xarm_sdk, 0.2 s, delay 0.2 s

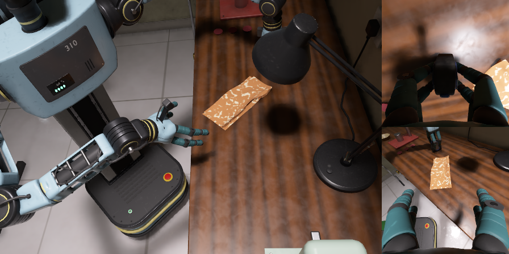R 398 149 150, -1 79 -62, 100 -5 -7, 112, tips 19 -66 131, 19 66 131, -19 65 131, -19 -66 131. L 347 604 39, 4 3 -100, 47 -88 0, 25, tips 19 20 130, 19 -21 131, -19 -21 131, -19 20 131. Camera 846 -116 854, -49 31 -81, 68 72 -14
right.set_servo_cartesian([398.4, 149.4, 150.2, -173.5, -51.6, 82.1])
right.set_gripper_position(850)
right.move_thumb(18.6, -66.2, 131.3)
right.move_index(18.6, 65.7, 131.5)
right.move_middle(-18.6, 65.5, 130.9)
right.move_ring(-18.6, -65.8, 131.1)
left.set_servo_cartesian([347.0, 603.6, 38.7, -179.9, -3.0, 27.9])
left.set_gripper_position(188)
left.move_thumb(18.7, 20.0, 129.8)
left.move_index(18.6, -20.9, 130.9)
left.move_middle(-18.6, -20.7, 130.7)
left.move_ring(-18.6, 20.3, 130.8)

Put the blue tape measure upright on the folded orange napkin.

right.set_servo_cartesian([398.2, 149.3, 150.3, -173.5, -51.7, 82.1])
right.move_thumb(18.6, -66.1, 131.5)
right.move_index(18.6, 66.2, 131.6)
right.move_middle(-18.6, 65.4, 131.0)
right.move_ring(-18.6, -65.7, 131.3)
left.set_servo_cartesian([346.8, 599.8, 53.7, -179.9, -3.0, 27.9])
left.set_gripper_position(76)
left.move_thumb(18.6, -9.8, 113.9)
left.move_index(18.6, 24.0, 99.4)
left.move_middle(-18.6, 24.1, 99.4)
left.move_ring(-18.6, -24.5, 99.9)
